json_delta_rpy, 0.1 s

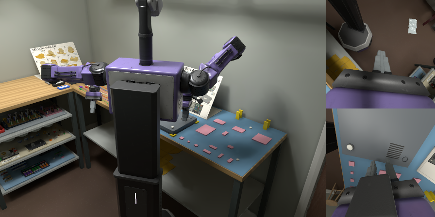R 327 -158 75, 0 1 -100, 99 -10 0, 28. L 250 423 80, -56 -9 -82, -17 99 1, 0. Base. Camera -1069 -350 840, 87 21 -45, 24 -97 1

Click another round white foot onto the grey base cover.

{"right": {"position": {"x": 7.8, "y": -26.6, "z": -0.7}, "rotation": {"roll": 0.1, "pitch": 0.1, "yaw": -2.0}}}
